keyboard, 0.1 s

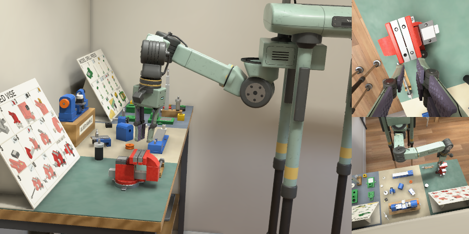R -72 414 1426, -7 100 1, -92 -6 40, 21. Base. Camera 1355, 1 24 97, 100 -4 0

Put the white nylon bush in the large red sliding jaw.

> d1 r2 w21 k1 e6 j2
